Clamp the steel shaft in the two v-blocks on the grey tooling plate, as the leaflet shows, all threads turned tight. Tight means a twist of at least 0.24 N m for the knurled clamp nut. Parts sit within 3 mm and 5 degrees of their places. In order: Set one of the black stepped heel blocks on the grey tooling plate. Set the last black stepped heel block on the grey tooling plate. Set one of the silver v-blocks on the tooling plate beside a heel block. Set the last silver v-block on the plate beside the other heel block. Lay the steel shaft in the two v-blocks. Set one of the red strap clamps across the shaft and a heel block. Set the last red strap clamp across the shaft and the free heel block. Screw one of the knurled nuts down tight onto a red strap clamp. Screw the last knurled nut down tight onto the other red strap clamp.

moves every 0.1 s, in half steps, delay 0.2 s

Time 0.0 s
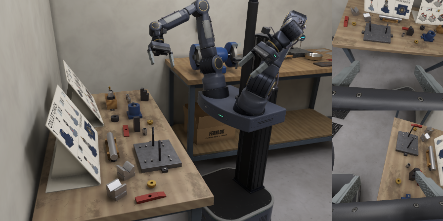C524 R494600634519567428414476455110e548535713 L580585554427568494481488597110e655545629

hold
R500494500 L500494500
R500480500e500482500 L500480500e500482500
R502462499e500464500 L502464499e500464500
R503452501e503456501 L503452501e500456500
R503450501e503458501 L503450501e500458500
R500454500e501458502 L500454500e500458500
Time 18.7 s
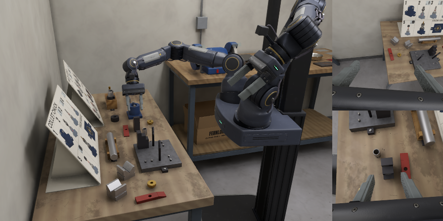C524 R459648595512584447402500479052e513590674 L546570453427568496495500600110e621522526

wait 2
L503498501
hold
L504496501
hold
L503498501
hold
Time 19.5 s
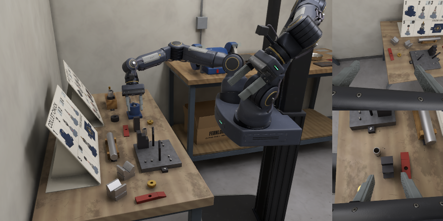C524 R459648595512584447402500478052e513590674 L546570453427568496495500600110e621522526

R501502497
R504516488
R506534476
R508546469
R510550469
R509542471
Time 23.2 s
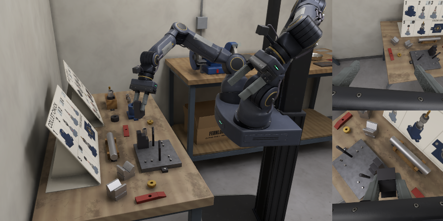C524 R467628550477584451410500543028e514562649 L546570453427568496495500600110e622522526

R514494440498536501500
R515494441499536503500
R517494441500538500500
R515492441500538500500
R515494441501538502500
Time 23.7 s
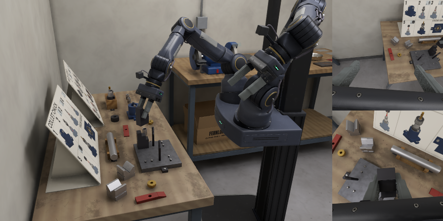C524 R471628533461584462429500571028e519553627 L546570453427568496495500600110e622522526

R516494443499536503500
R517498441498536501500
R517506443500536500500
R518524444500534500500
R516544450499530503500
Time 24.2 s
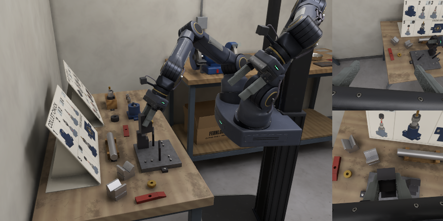C524 R474629516451584477458500591028e527555603 L546570453427568496495500600110e622522526

R509566473499518503500
R506578494500506500500
R501570504
R501548504
R501522504
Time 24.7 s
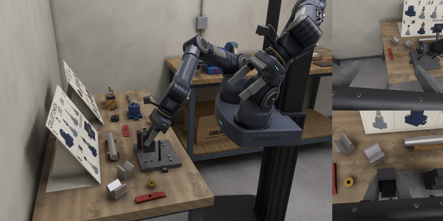C524 R477646507447584487476500597028e531568585 L546570453427568496495500600110e622522526

hold
hold
hold
R503504503
R503514503499500503500
R503518503
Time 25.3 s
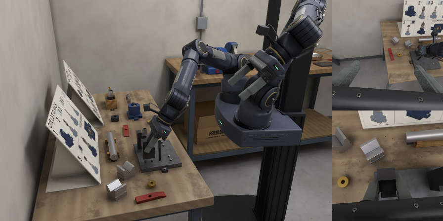C524 R476651507448584487475500597028e530572584 L546570453427568496495500600110e622522526

R503512501
R503510501
R501508504
R503504503
hold
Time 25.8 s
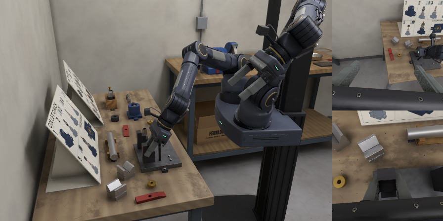C524 R476657507447584487475500597028e530574583 L546570453427568497495500600110e622522526

R503498503500500500500
hold
R501500504500500500514 L503498503500500500464
hold
hold
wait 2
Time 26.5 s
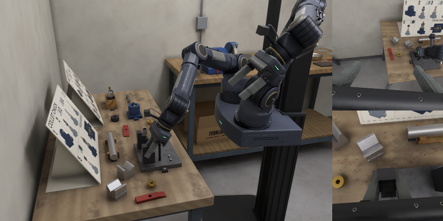C524 R476657507447584486475500597028e530574583 L546570453427568497495500600099e622522526

R503500501
R504494501 L499500503
R517476505 L486514503501504496500
R528454511e514454510 L470532505500508489500
R530432523500504500500 L451550507499514485500
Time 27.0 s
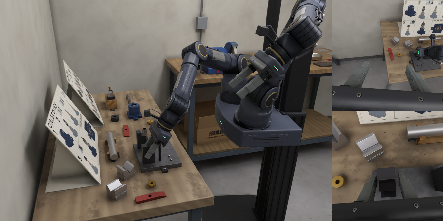C524 R477657507447584486475500597042e530574583 L545571453427569497495500600074e621522526

R524420538501508502500 L441562507499516485500
R515414552499510503500 L434568507499518485500
R506414564499514503500 L432570507498520488500
R500422583501518502500 L431570508499518492500
R499440596501522502500 L432568507499518496500
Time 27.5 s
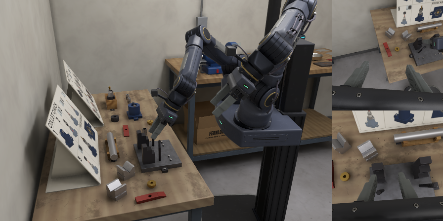C524 R483635519444582490483501598042e534553593 L527589454438578508512500599074e604520513

R498458607499526504500 L430568506499518498500
R499478613499528504500 L430568506500518500500
R497490616501528504500 L430568506499520503500
R497496620501528504500 L428568507499520504500
R497498620501528504500 L427566505500518506500
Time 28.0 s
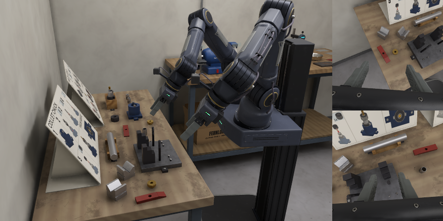C524 R482625546441580503505501600042e538539610 L508609456442580519530500595074e582525502

R498498618502526506500 L430566506502518506500
R500498617502526506500 L432566506502518506500
R499498615501528504500 L430564506502518506500
R499498615503528503500 L430566506502518506500
R501498619503528503500 L428568507501518504500
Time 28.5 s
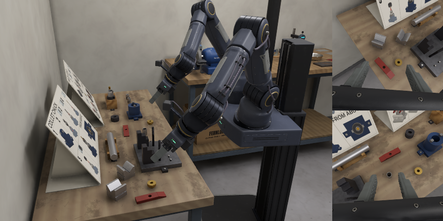C524 R482625575439578516527501596042e542532621 L490626457443577529545499589074e564535493

R500498617503528503500 L430566506499518503500
R501498619502528506500 L430566506499518503500
R502498616504526505500 L432566506501518502500
R503498614503526503500 L438562505500516500500
R501498614503526503500 L451548505498512501500
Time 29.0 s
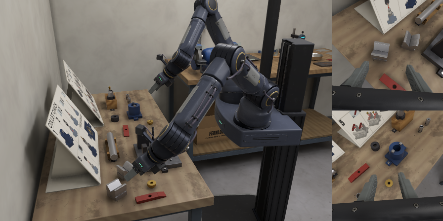C524 R481625607443575533551501586042e547527633 L470645458448575540561500579074e546555484

R502498616503528503500 L465530504498510501500
R503498614504528505500 L484512502
R502498616504526505500 L496504501
R504498616503526503500
R504496616503528503500
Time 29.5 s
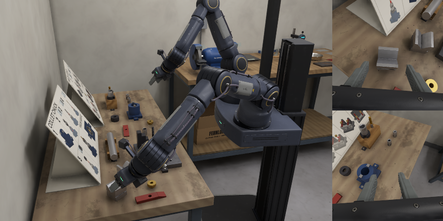C524 R481625638451572549571500570042e551525644 L459655459452576545568499573074e536573481

R502498612505526502500
R502498606505524502500
R504498588503520503500
R503498561503514501500
R502498533503508501500
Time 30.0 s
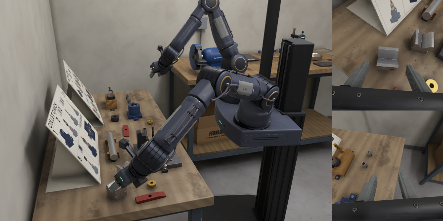C524 R482624668463569562586500552042e552526652 L459655459452576545568500573074e536573481

hold
hold
hold
hold
hold
R503500501
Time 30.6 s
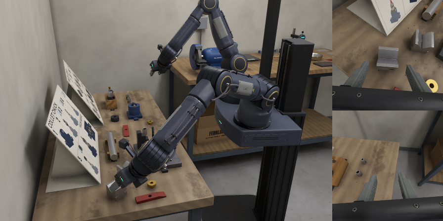C524 R482624673465568565588500547042e552526653 L459655459452576545568500573074e536573481

hold
R503500501
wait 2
L491514510
L478532521
L472542527
L472542529
L475538526
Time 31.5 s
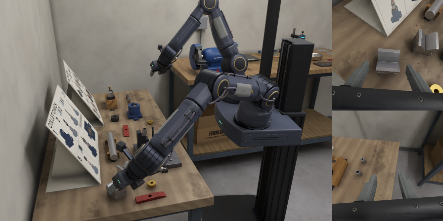C524 R482624673465568565588500547042e552526653 L456660462452576545568499573074e535576482

L482528519
L491514510
hold
hold
hold
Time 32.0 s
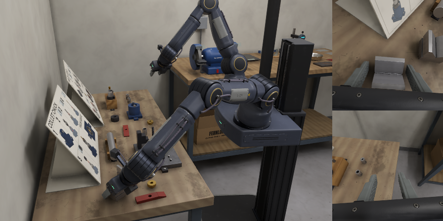C524 R482624673465568565588500547042e552526653 L451668466452576545568500573074e530583484

hold
L503498501499500503460
L503498501499500503460
L503498501500500500460
hold
L501498502500500500460
L501498502500500500460
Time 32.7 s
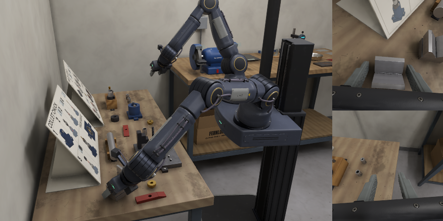C524 R482624673465568565588500547042e552526653 L451668466451575544568500574072e531583483

L501498502500500500490
L501498502500500500490
L501494502500500500490
L503472501
L503444501
L503414501495500498500
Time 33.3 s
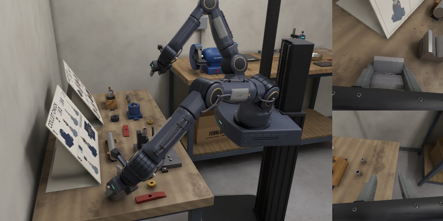C524 R482624673465568565588500547042e552526653 L451667466452576545568500574050e531582484

L503394501491500493500e499434532
L503388501490500491500
L504392505492498490500
L509396520493492492500
L513404542494484494500
